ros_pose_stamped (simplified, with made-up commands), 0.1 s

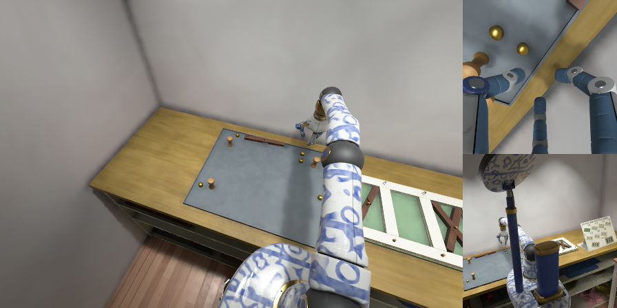R 745 35 97, 12 1 -99, 99 7 12, 44, tips 0 -30 146, 26 15 146, -26 15 146. Base. Camera 12 177 773, 60 21 -78, 33 -94 0
pose: {position: {x: 0.7455, y: 0.0347, z: 0.0973}, orientation: {x: 0.680, y: 0.731, z: 0.042, w: 0.040}}
gripper: {position: 0.0444}
thumb: {thumb_x: 0.0000, thumb_y: -0.0301, thumb_z: 0.1465}
index: {index_x: 0.0260, index_y: 0.0154, index_z: 0.1464}
middle: {middle_x: -0.0261, middle_y: 0.0155, middle_z: 0.1465}
base: {forward: 0.0000, left: 0.0000, turn_left: 0.000}

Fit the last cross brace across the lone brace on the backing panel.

pose: {position: {x: 0.7454, y: 0.0343, z: 0.0975}, orientation: {x: 0.680, y: 0.731, z: 0.042, w: 0.040}}
gripper: {position: 0.0447}
thumb: {thumb_x: 0.0000, thumb_y: -0.0299, thumb_z: 0.1465}
index: {index_x: 0.0263, index_y: 0.0155, index_z: 0.1465}
middle: {middle_x: -0.0262, middle_y: 0.0154, middle_z: 0.1464}
base: {forward: -0.0005, left: 0.0473, turn_left: 0.002}
